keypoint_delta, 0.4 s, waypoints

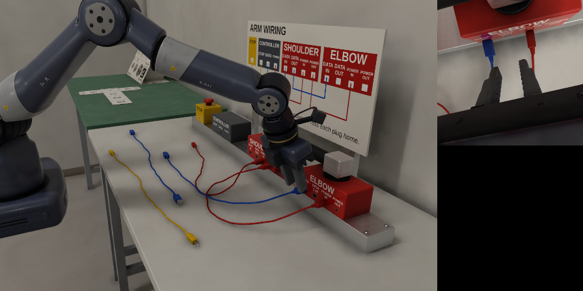R 171 366 725, 32 93 18, 50 0 -86, 29. Base. Camera 467, 0 36 93, 100 0 0

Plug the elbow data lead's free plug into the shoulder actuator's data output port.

R405496599458501512487502539 B500500500
